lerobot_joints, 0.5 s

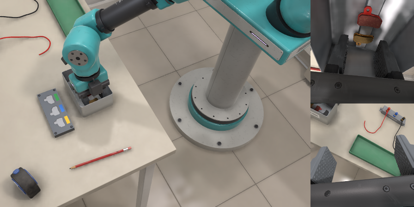R joints -12 15 143 24 -43 117, 508 -230 259, 89 6 -45, 29 -85 45, 94. L joints -21 72 67 -35 58 129, 758 1 33, 1 19 -98, -100 8 0, 42. Camera 1008 496 873, -39 -38 -84, -78 62 8
{"right_j1.pos": -12.1, "right_j2.pos": 15.5, "right_j3.pos": 142.6, "right_j4.pos": 24.4, "right_j5.pos": -43.0, "right_j6.pos": 117.3, "right_grip.pos": 100, "left_j1.pos": -20.9, "left_j2.pos": 71.6, "left_j3.pos": 66.5, "left_j4.pos": -34.7, "left_j5.pos": 58.3, "left_j6.pos": 128.9, "left_grip.pos": 45}

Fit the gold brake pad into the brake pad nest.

{"right_j1.pos": -12.1, "right_j2.pos": 15.5, "right_j3.pos": 142.6, "right_j4.pos": 24.4, "right_j5.pos": -43.0, "right_j6.pos": 117.3, "right_grip.pos": 100, "left_j1.pos": -20.6, "left_j2.pos": 72.6, "left_j3.pos": 66.0, "left_j4.pos": -34.9, "left_j5.pos": 57.8, "left_j6.pos": 129.4, "left_grip.pos": 37}
